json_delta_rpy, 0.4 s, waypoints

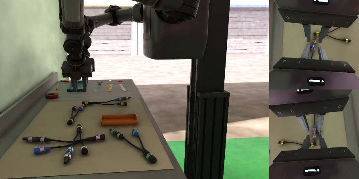R 392 -129 914, 2 42 -91, 100 -6 0, 29. L 393 -93 914, -2 -44 -90, -100 6 0, 29. Base. Camera 295 952 1136, -12 -97 -22, -99 12 0

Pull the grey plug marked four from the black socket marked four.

{"right": {"position": {"x": 0.5, "y": -2.3, "z": -0.3}, "rotation": {"roll": 0.2, "pitch": 0.0, "yaw": 0.0}}, "left": {"position": {"x": 0.4, "y": -2.3, "z": -0.6}, "rotation": {"roll": 0.1, "pitch": 0.0, "yaw": 0.0}}, "base": {"forward": -4.5, "left": 17.2, "turn_left": 1.7}}
